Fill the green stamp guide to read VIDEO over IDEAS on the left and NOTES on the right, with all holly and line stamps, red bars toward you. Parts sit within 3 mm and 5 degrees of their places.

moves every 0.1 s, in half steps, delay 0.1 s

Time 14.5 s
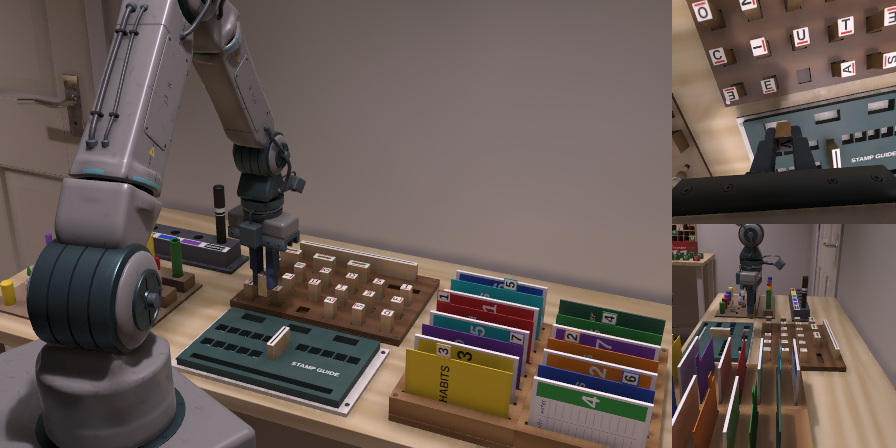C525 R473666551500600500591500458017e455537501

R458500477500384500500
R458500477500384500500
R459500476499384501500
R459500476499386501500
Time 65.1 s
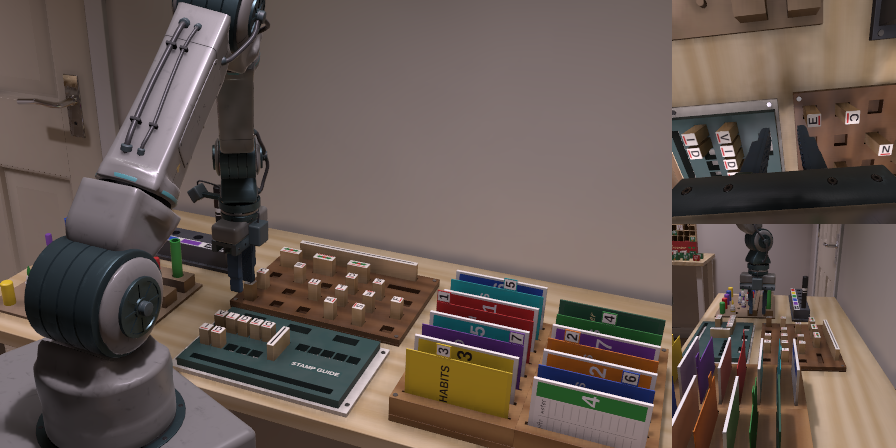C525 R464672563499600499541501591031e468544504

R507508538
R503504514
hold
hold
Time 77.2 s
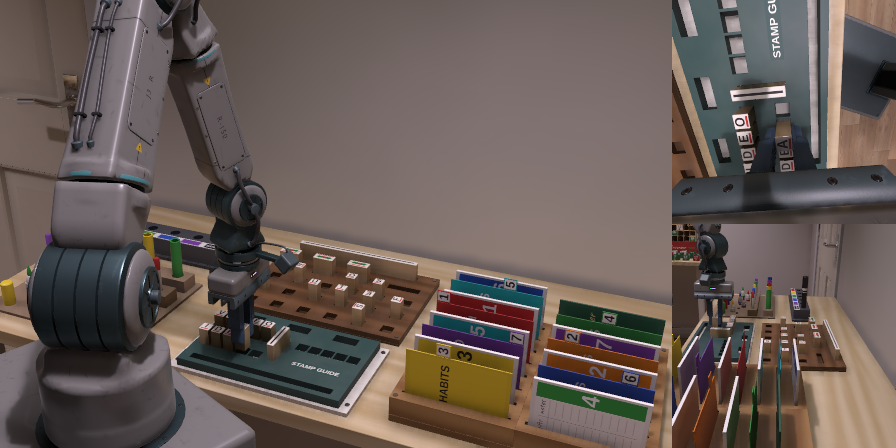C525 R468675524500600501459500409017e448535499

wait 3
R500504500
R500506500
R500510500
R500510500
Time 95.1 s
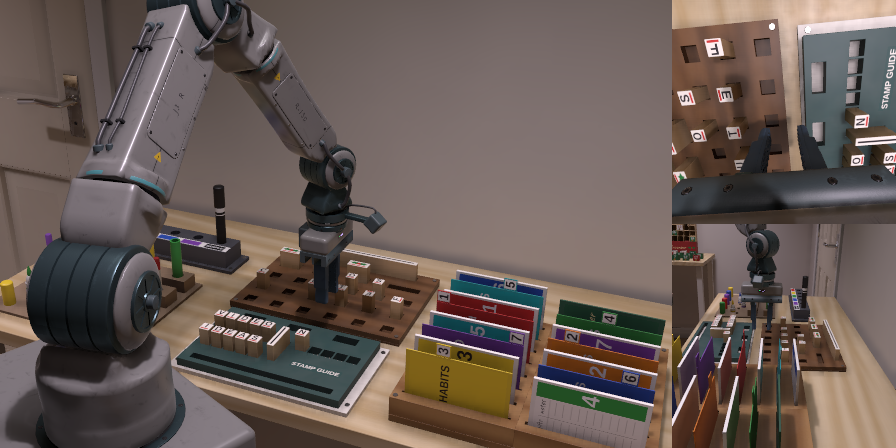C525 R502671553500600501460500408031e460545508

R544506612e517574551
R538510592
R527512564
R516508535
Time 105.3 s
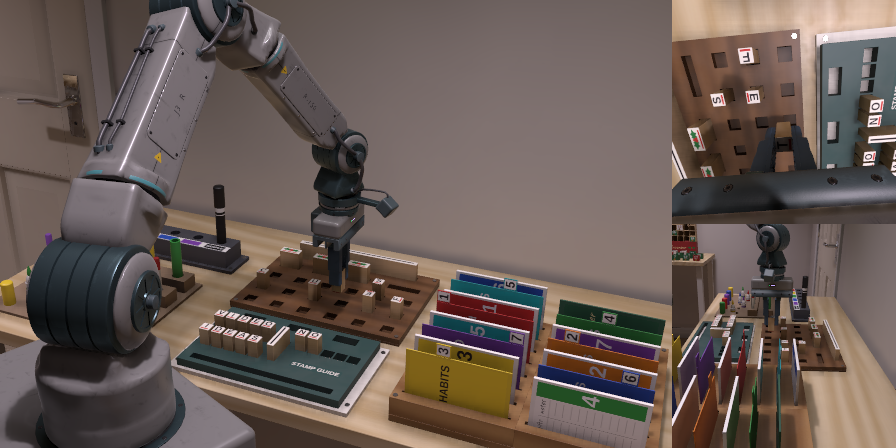C525 R505666553500600501460501408017e461547509

R484500385
R484502391
R487504402
R490514428
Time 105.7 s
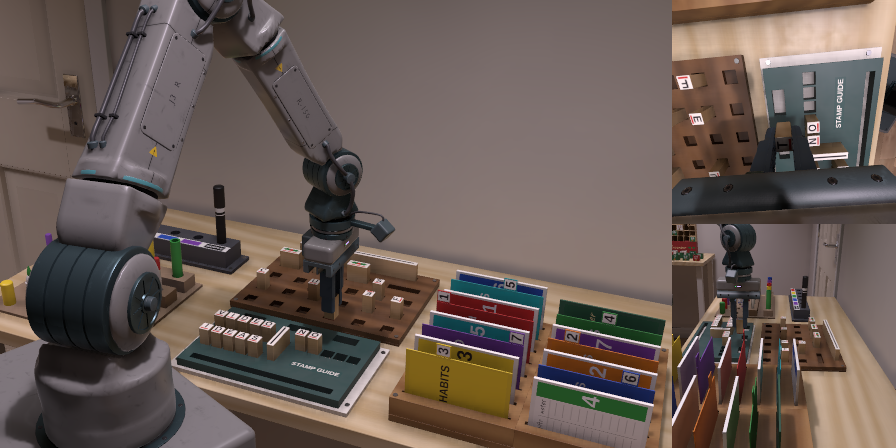C525 R502666531500600501460501409017e462537499

R493526456
R497534480
R500538494
R501530499
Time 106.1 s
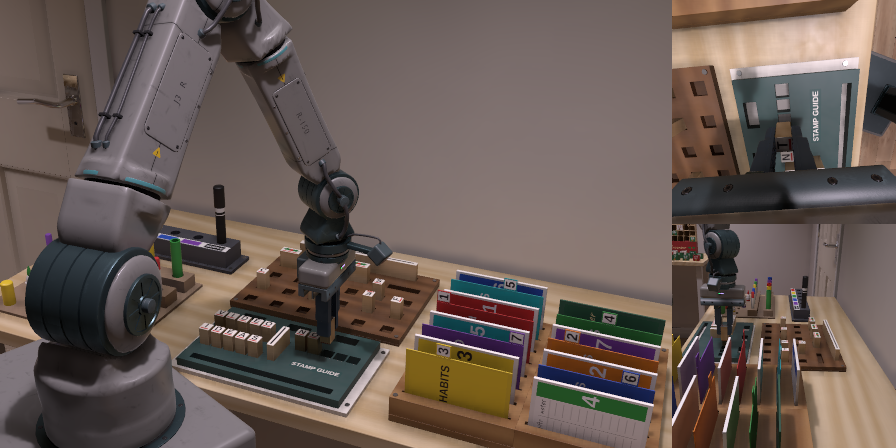C525 R501671523500600501460501409017e465536496

R500520500
R499508501
hold
hold
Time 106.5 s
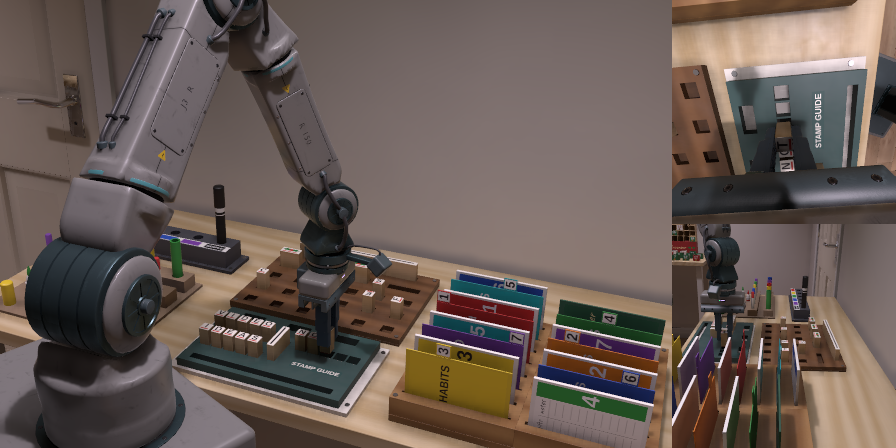C525 R501675523500600501460501409017e467539498

R501500499
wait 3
R500502500
R500504500
R500508500
R500510500
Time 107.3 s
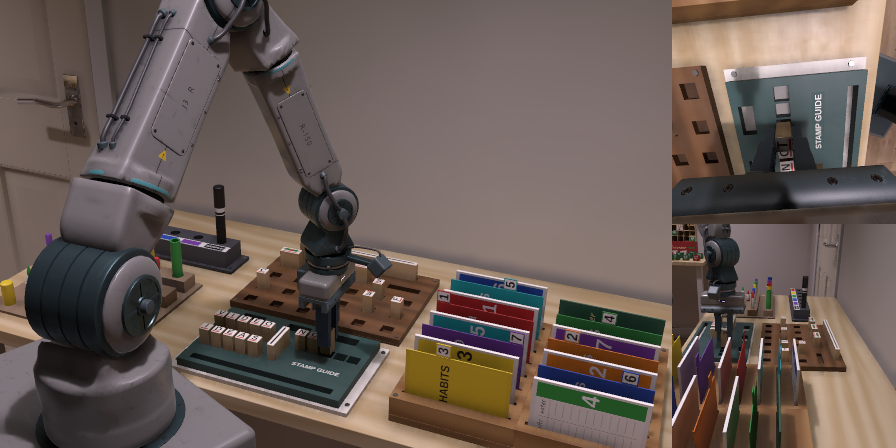C525 R501676522500600501460501409017e468539499

R500512500
R500512500
R500512500
R500510500
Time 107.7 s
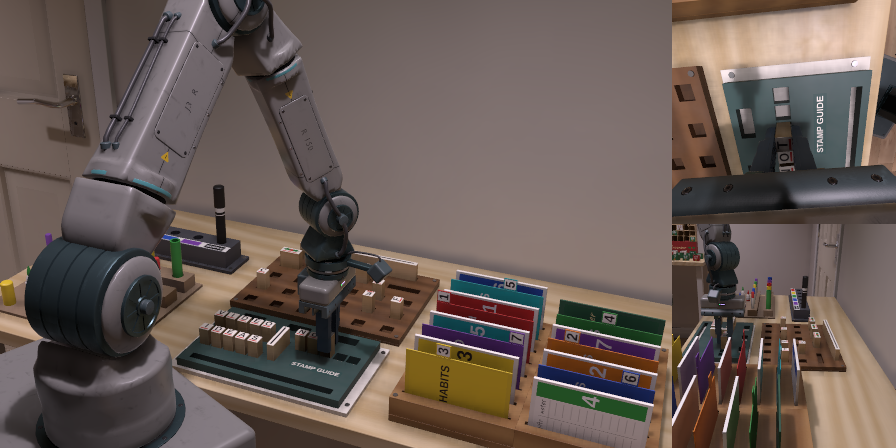C525 R501678522500600501459501409017e469540500

R500508500
hold
hold
hold
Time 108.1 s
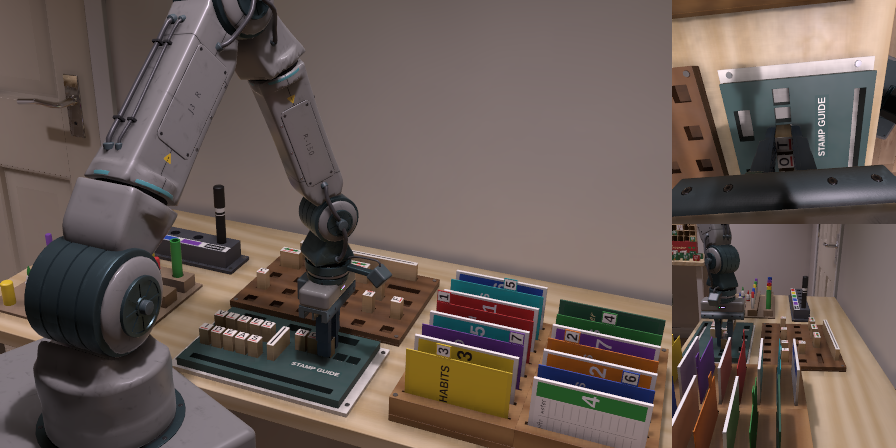C525 R501680522500600501460501409017e470541500

R500500500500500500510
R500500500500500500509
hold
hold
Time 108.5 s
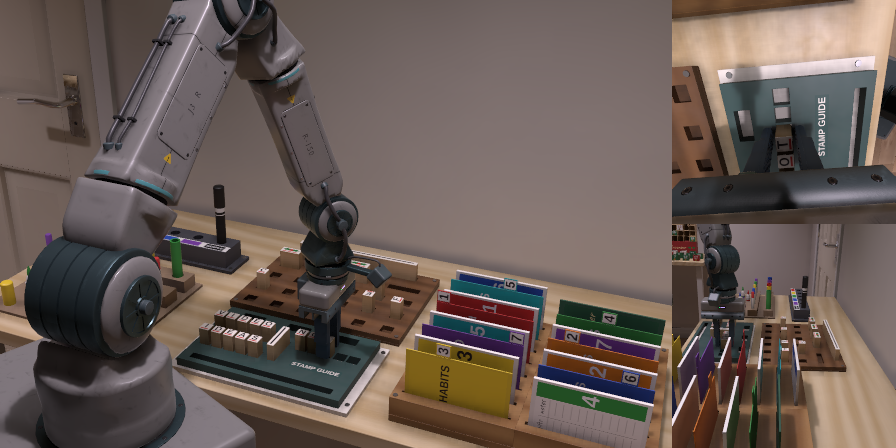C525 R501680522500600501460501409026e470541500

R500496500
R500490500
R500476500
R501462501
R504458513
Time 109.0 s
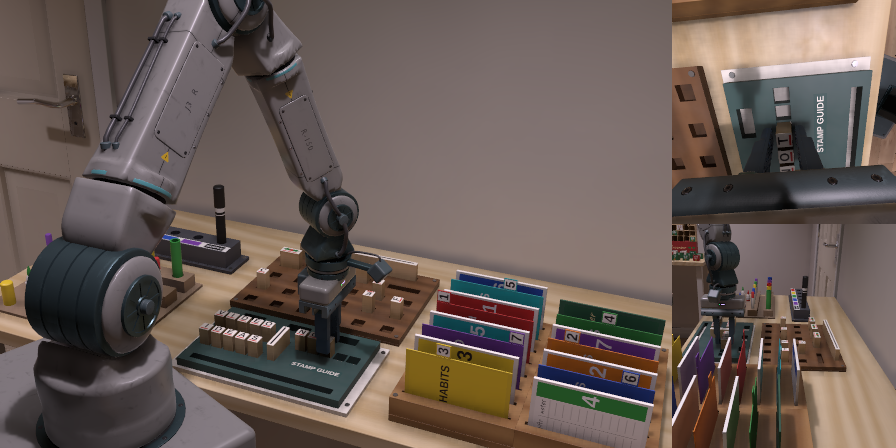C525 R501677523500600501459501409026e469540499

R514468531
R528482562500500500505
R546494590
R553500612
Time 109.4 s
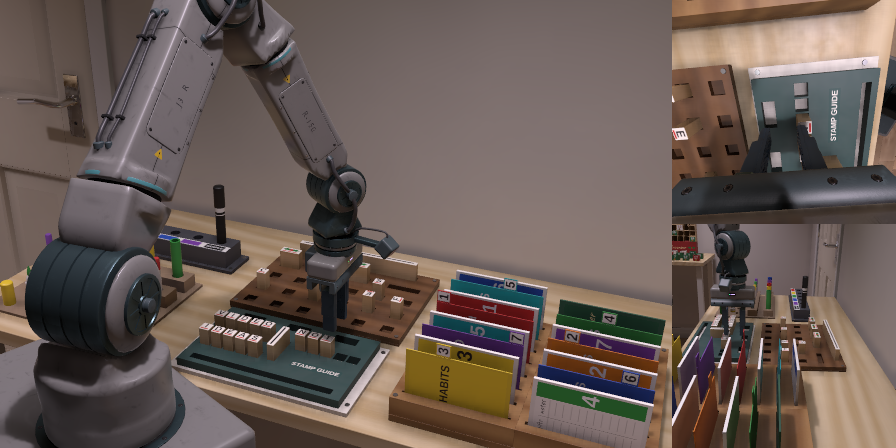C525 R505671531500600501460501409031e465539499

R557504621
R553506612
R544512592
R530512564
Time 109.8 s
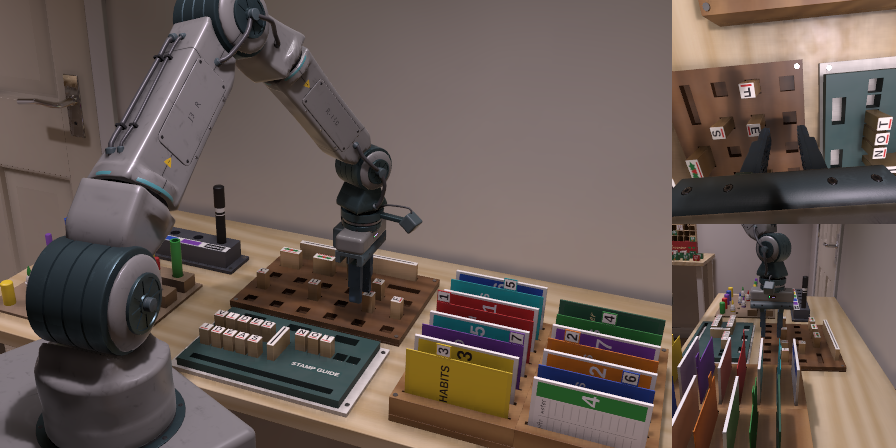C525 R515671554500600500460500408031e468550510

R516510535
R507504513
hold
hold
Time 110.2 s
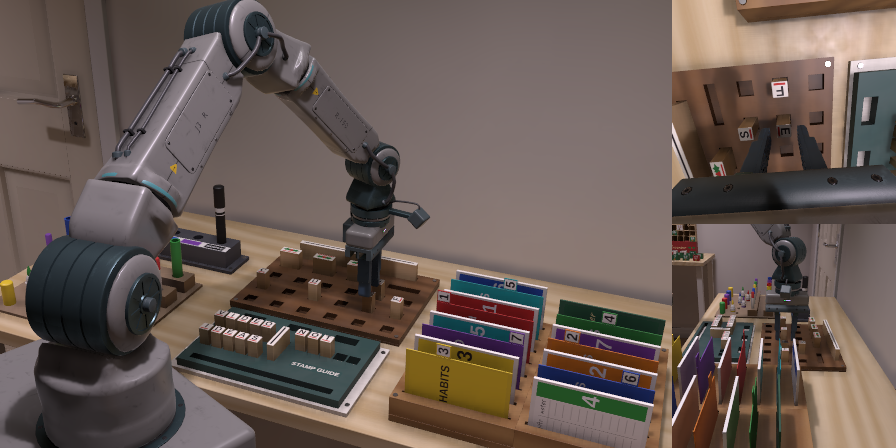C525 R519673560500600501460501408031e470557514

hold
R499508501
R500516500
R500526500
R500528500
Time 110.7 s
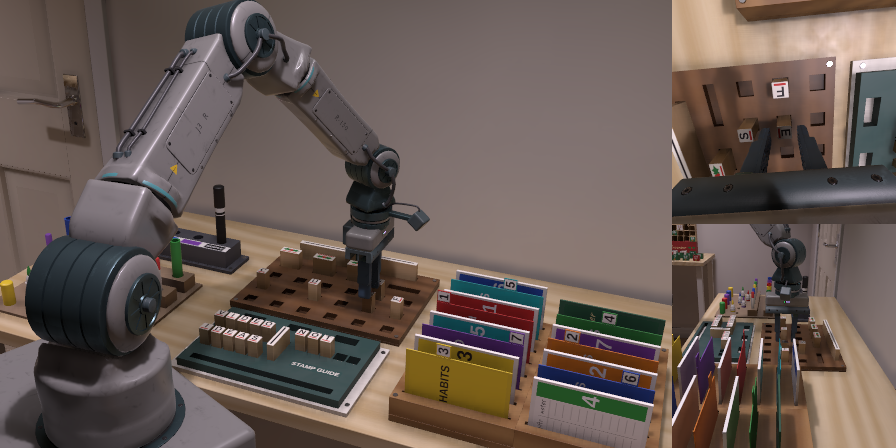C525 R518675560500600501460501408031e470558515

R500526500
R500520500
hold
R500502500500500500479
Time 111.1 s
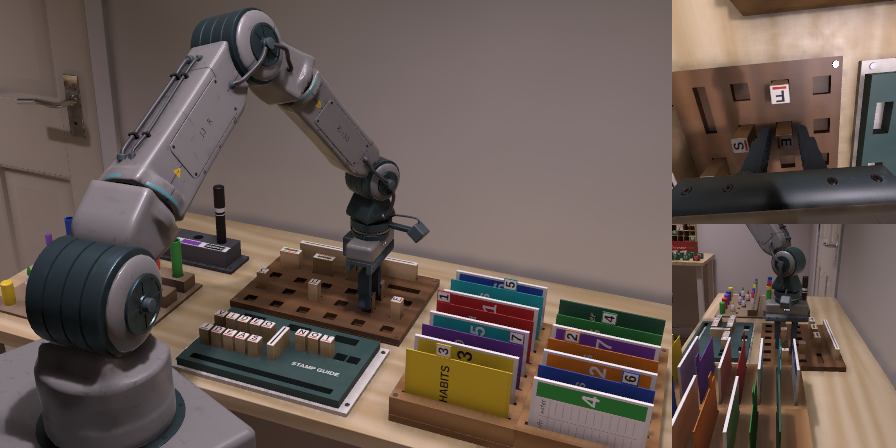C525 R519680560500600501460501408031e472561516

R500500500
hold
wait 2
R500496500
R500488500
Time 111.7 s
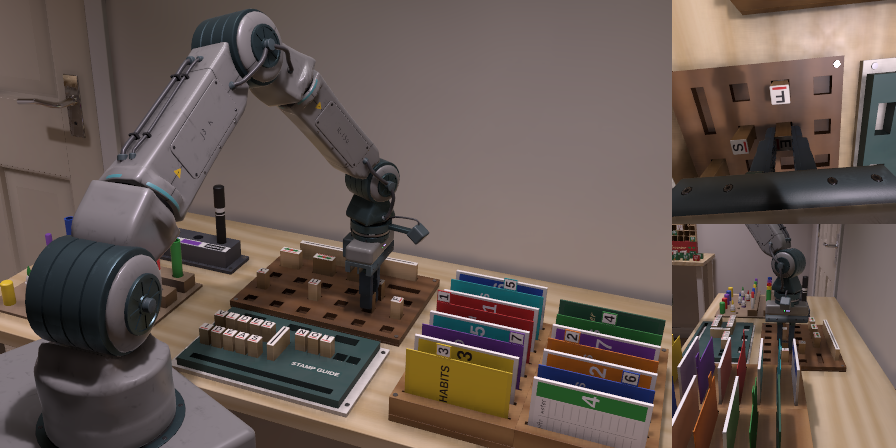C525 R519680561500600501460501408017e472561516

R500468500
R500452497
R499442496500494500500
R497444492500484500500
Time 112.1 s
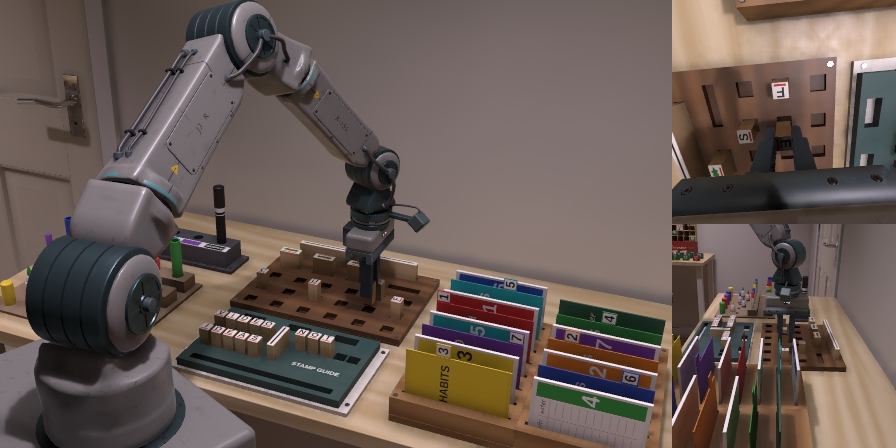C525 R518673560500600501460501408017e470558515

R494458480500458500500e494464475
R491476469500430500500
R489492458500406500500
R486498452500392500500
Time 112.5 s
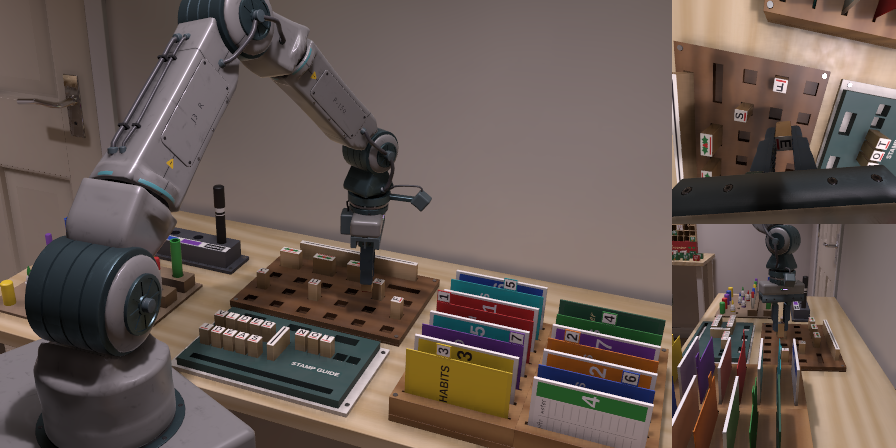C525 R517666556500600501494501400017e469550509

R484500448499384501500
R483500449499384501500
R483500449500384500500
R484500448500384500500
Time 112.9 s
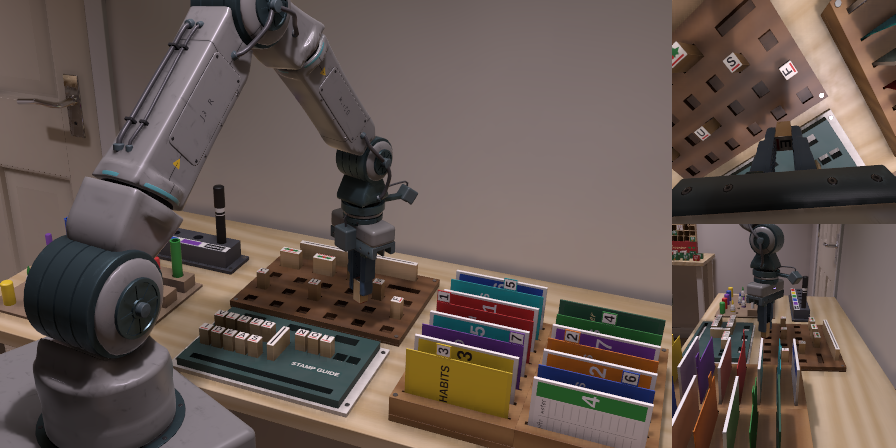C525 R514666546499600501566501425017e475544500

R483498446500382500500
R483500449500382500500
R483500449500384500500
R484500448500384500500
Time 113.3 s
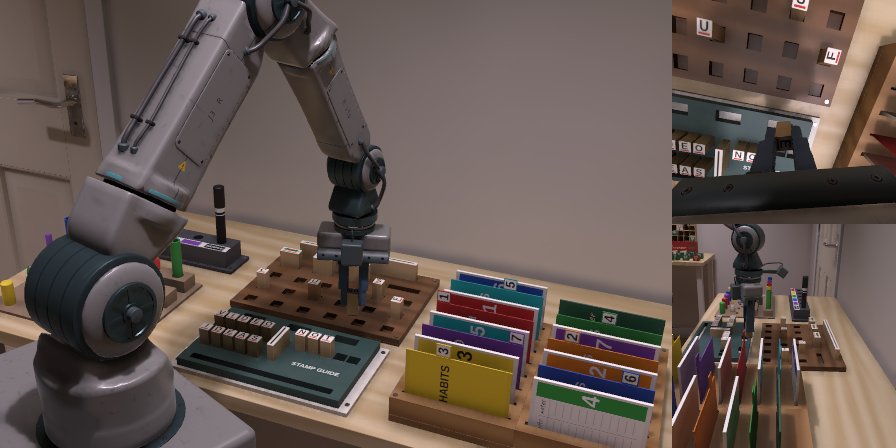C525 R511666535500600501600500497017e481539490

R484500448500384500500
R486500449500386500500
R486502455500396500500
R487508462500412500500
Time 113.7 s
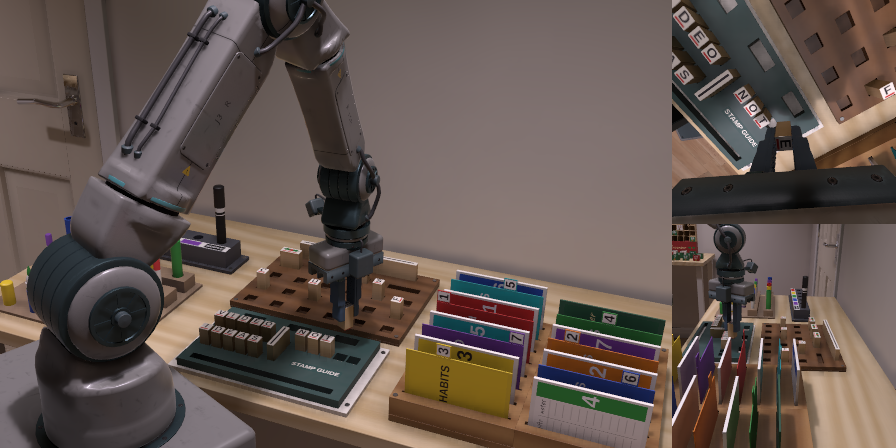C525 R508666525500600501572499569017e486535480

R490520473500440500500
R494530486500466500500
R499536496
R500536500500496500500
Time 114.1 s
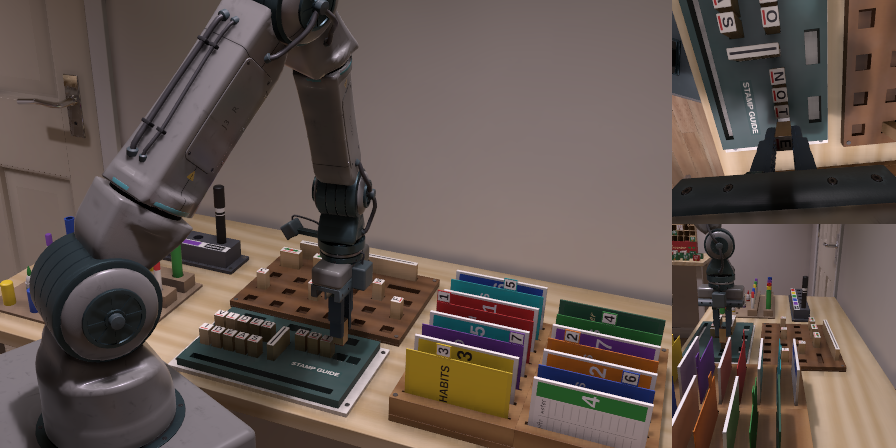C525 R506670520500600501541499591017e490536476

R500526500
R500514500
hold
R501502499
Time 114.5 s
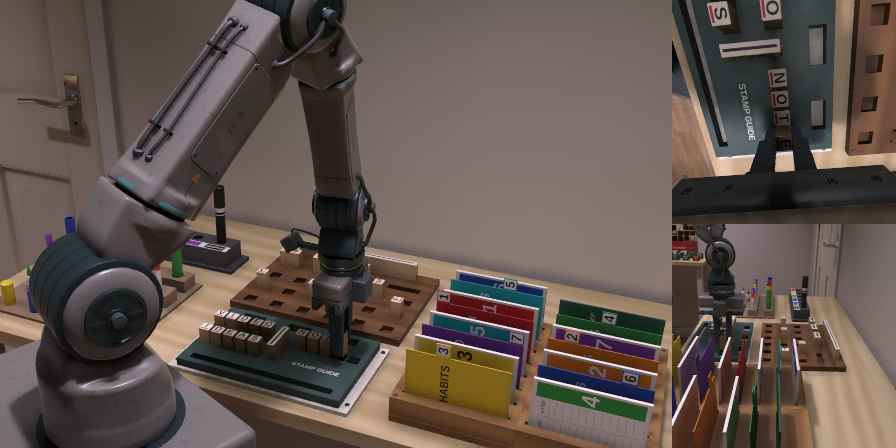C525 R506675520500600501541499591017e492539479

hold
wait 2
R500502500
R500504500
R500508500
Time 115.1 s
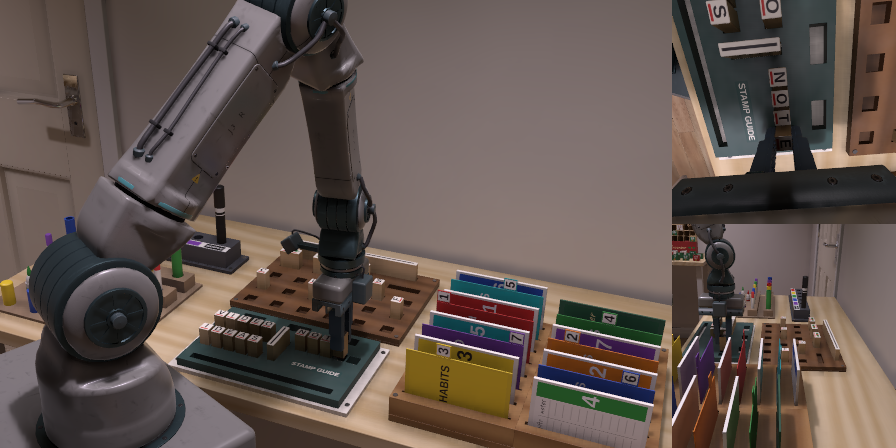C525 R506676520500600501541499591017e492539480

R500510500
R500512500
R500512500
R500510500
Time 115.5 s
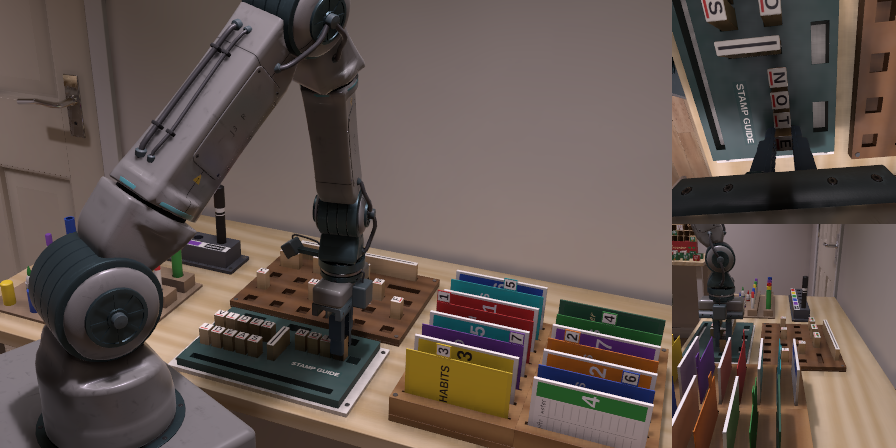C525 R506678520500600501541499591017e493541481

R500510500
R500508500
hold
hold
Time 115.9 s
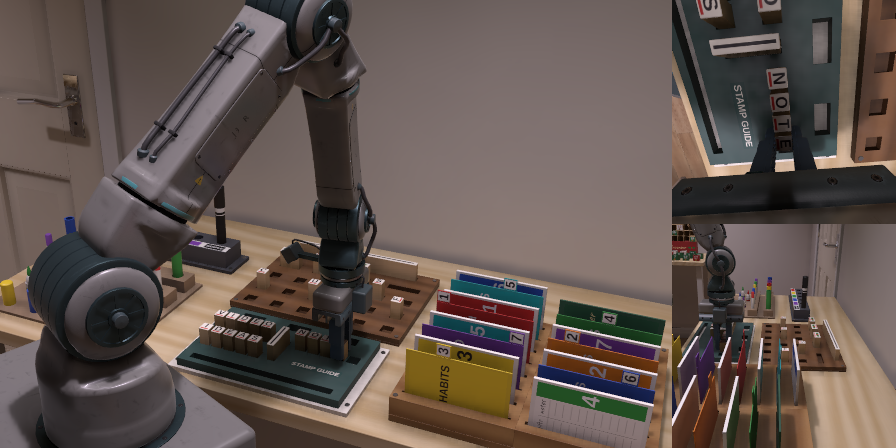C525 R506679520500600501541499591017e493542482

R500500500500500500510
R500500500500500500509
R500498500
R500492500
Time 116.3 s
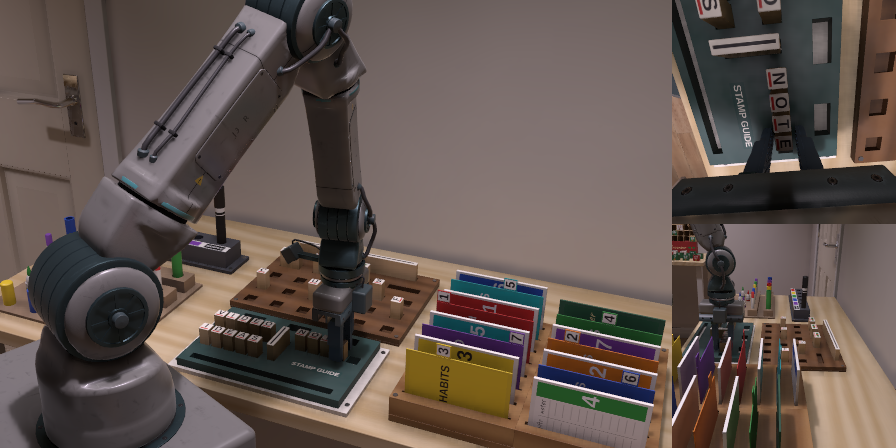C525 R506679520500600501541499591026e493542482

R500484500
R500470500
R501460504
R507462521
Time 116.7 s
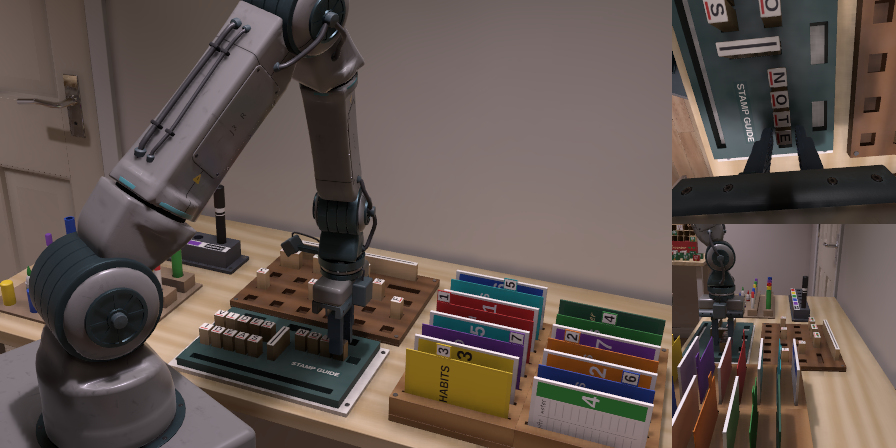C525 R506675520500600501541499591026e492540480

R514474545500500500505
R526490579
R536498606
R541500620
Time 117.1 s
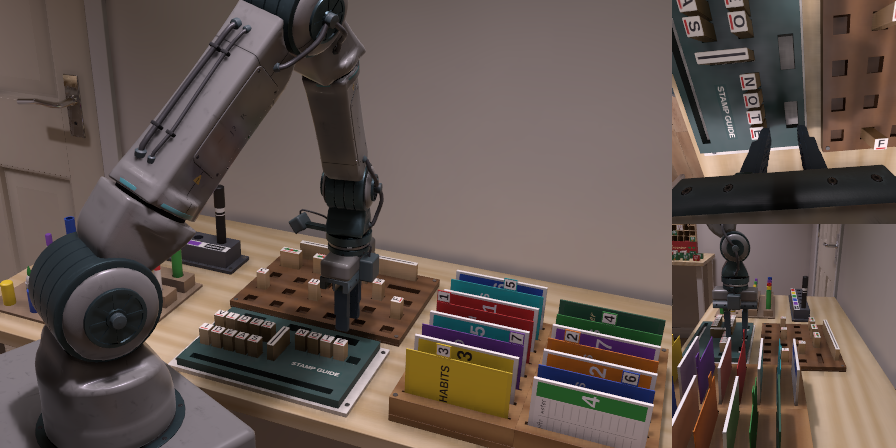C525 R510671531500600501541499591031e492540480

R543500624
R544502626
R541506623
R536510606
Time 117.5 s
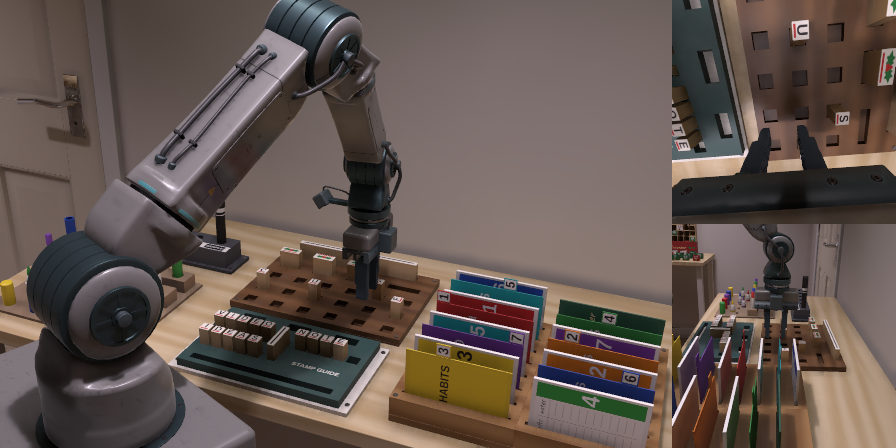C525 R518671556499600500541500591031e497552492

R529512582
R519510549
R509506523
R503502506
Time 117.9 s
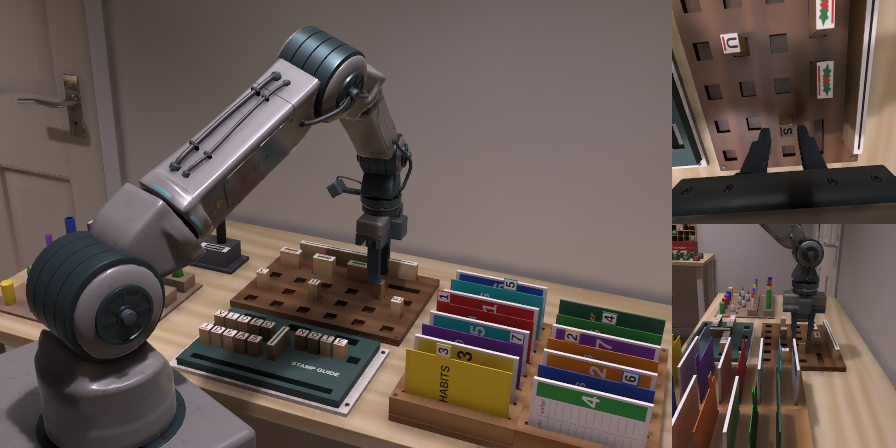C525 R523673571499600501541500591031e499565501

hold
hold
R500508500
R500516500
R500526500
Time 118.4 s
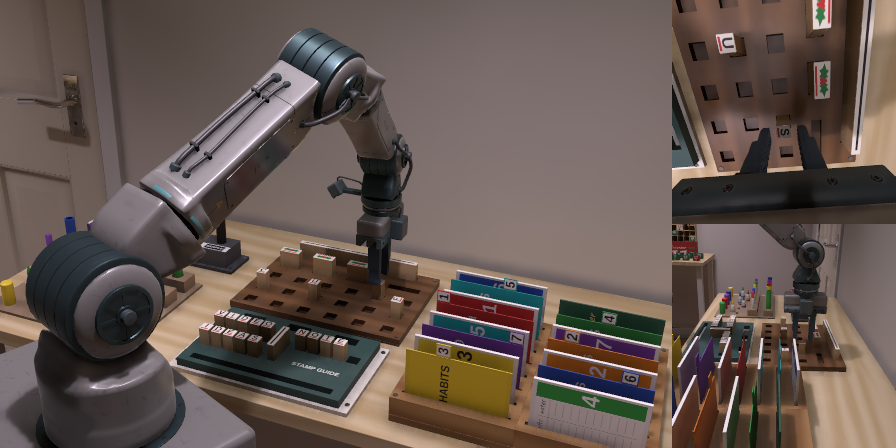C525 R523674571500600501541499591031e499566502

R500530500
R500526500
R500518500
R500508500
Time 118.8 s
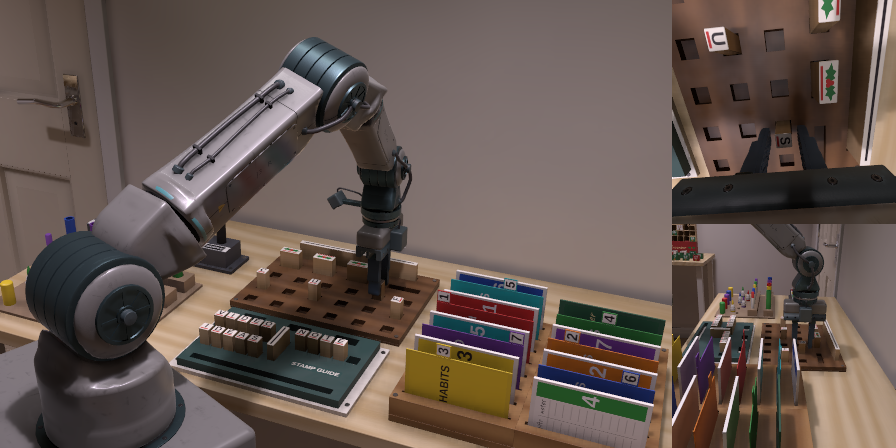C525 R523679571499600501541499591031e499569503

R499504499500500500479
hold
hold
hold
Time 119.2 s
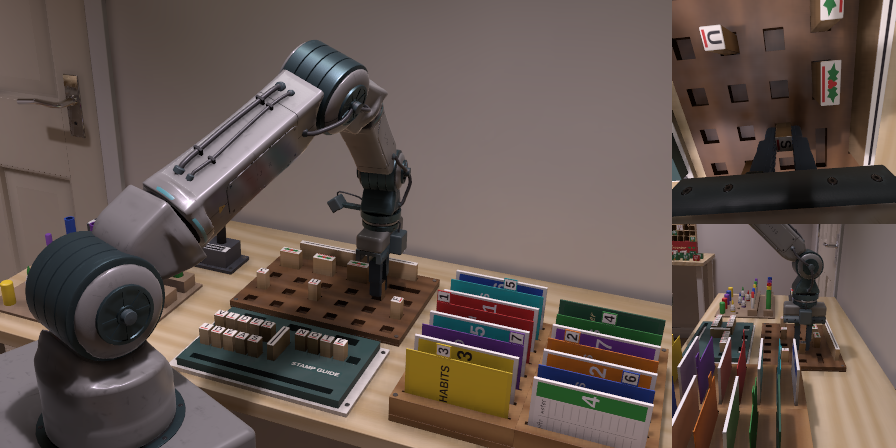C525 R523680571500600501541499591017e500569503

hold
R501494499
R501488499
R500468500
R499452499
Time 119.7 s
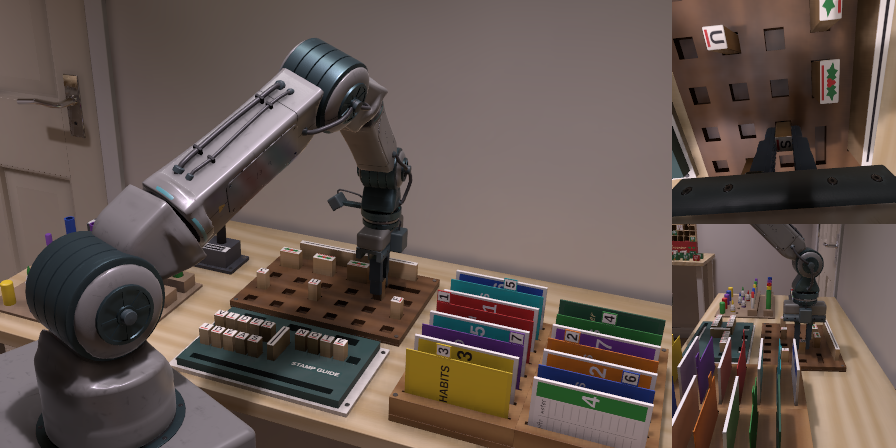C525 R523679571500600501541499591017e499569503

R499440493
R496444479
R489460446
R481476414
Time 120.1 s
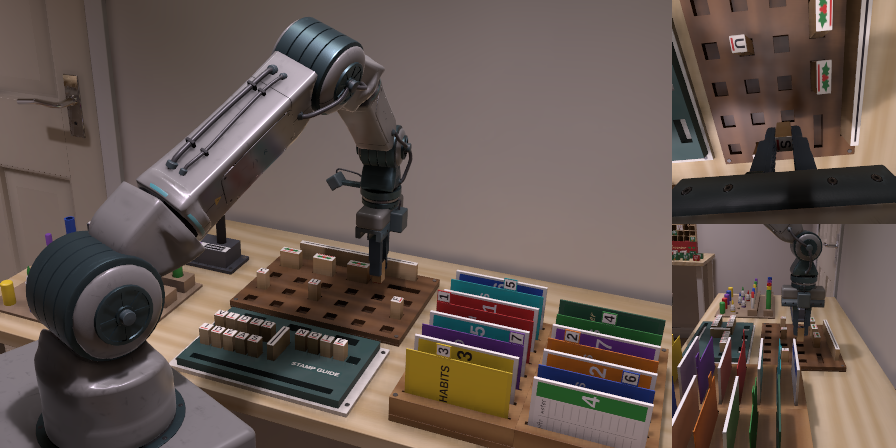C525 R523668569500600501541499591017e498562499

R473490383
R468496367
R466500359
R467500360
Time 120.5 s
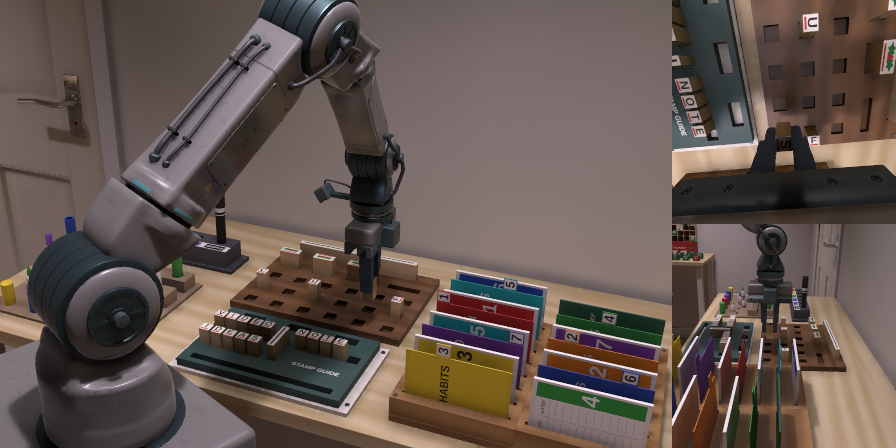C525 R517666545500600501541499591017e496547487

R471504373
R476510391
R483520427
R490530462
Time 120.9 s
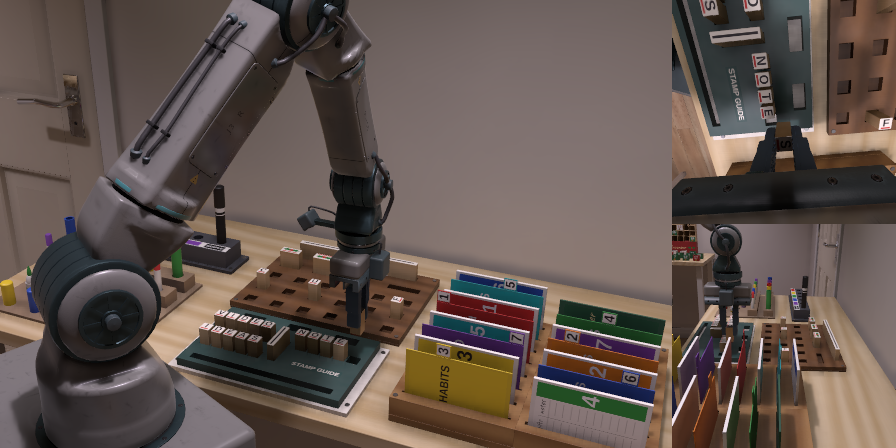C525 R512667521500600501541499591017e492537474

R496536487
R500536497
R500526500
R500516500
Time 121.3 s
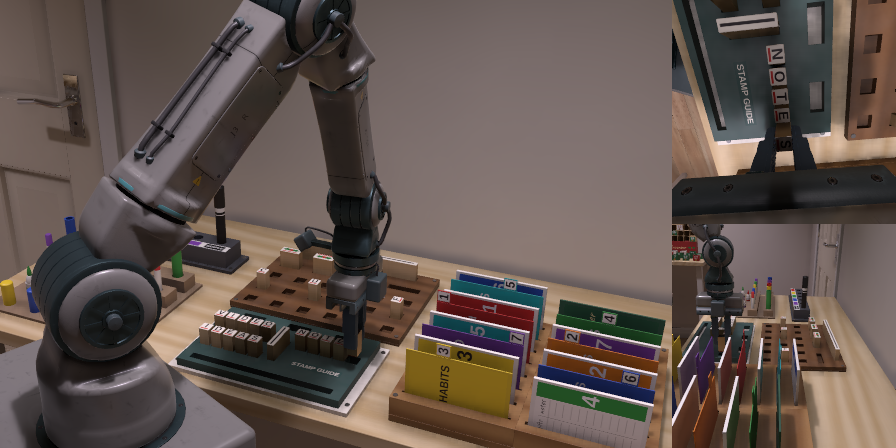C525 R511674518500600501541499591017e494539476

hold
hold
hold
R500502500
R500504500500498500500
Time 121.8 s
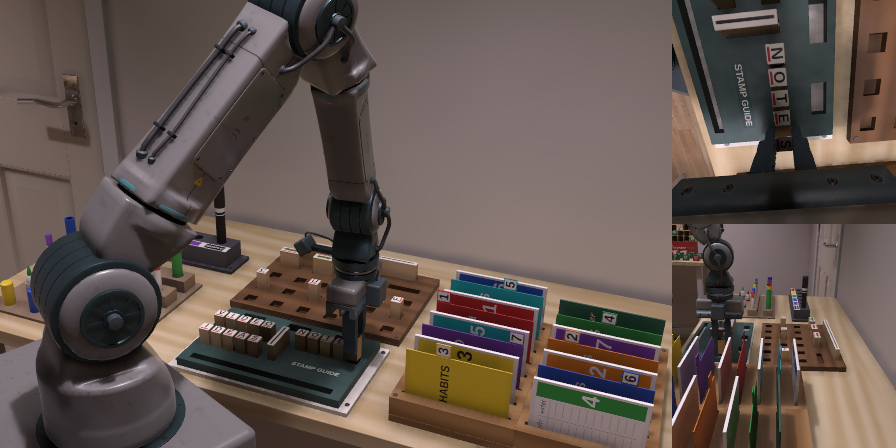C525 R511675518500600501541499591017e495540477

R499508499
R500510500
R500512500
R500512500
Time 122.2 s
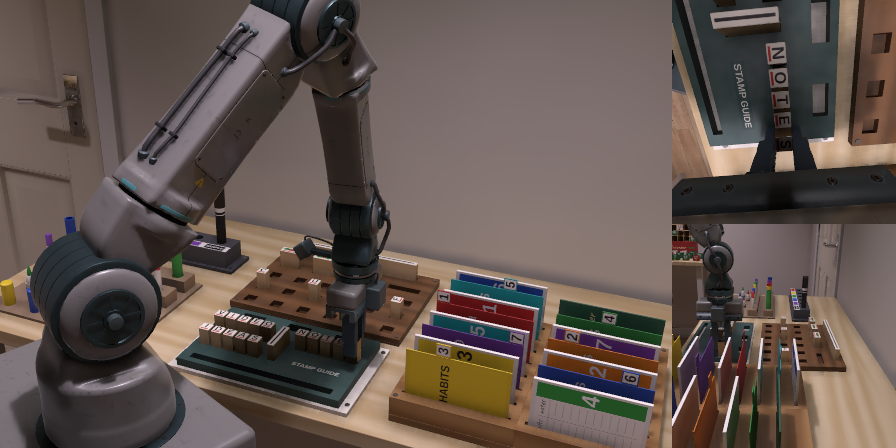C525 R511677518500600501540499591017e495541478

R500510500
R500508500
R500506500
R500504500
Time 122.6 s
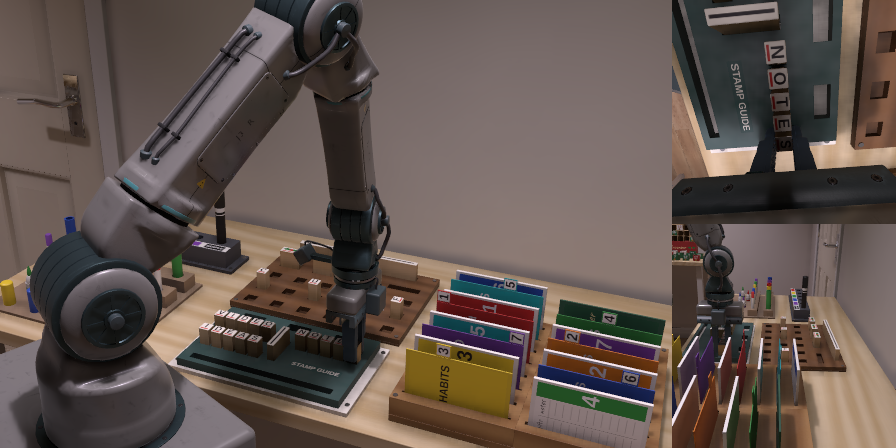C525 R511679518500600501540499592017e496542479

hold
hold
R500500500500500500510
R500500500500500500509
